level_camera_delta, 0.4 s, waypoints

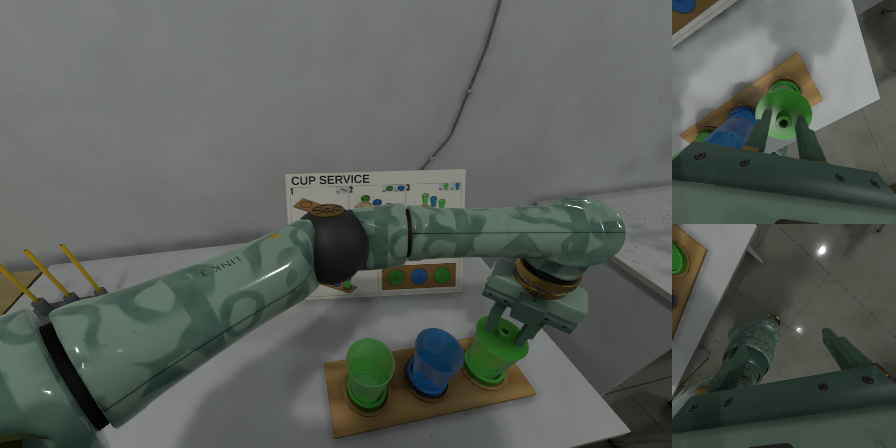R 398 305 -45, 1 100 0, 87 -1 -49, 102. L 281 408 246, 0 100 -1, 81 0 -59, 34. Base. Head 27 37. Camera 541, 0 60 80, 100 0 0

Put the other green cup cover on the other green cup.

R500500499 L492467503500500500500 B500499500 E503499
